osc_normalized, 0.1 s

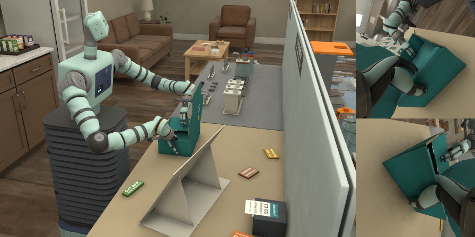R 528 -113 20, 41 -10 -91, 5 100 -9, 9, tips 12 29 103, 18 49 104, 3 52 104. L 513 112 70, 19 -15 -97, 0 99 -15, 46, tips 13 -11 104, 18 -68 105, 4 -71 105. Base. Camera 909 -1549 878, -23 88 -41, 97 25 -1

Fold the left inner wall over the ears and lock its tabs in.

[0.000, 0.000, 0.000, 0.000, 0.000, 0.000, 0.87, 0.000, 0.000, 0.000, 0.000, 0.000, 0.000, 0.000, 0.000, 0.000, 0.005, 0.010, -0.025, 0.075, -0.071, 0.021, 0.09, 0.000, 0.000, 0.000, 0.001, 0.008, 0.000, 0.000, 0.006, 0.000, 0.000, 0.000, 0.000]
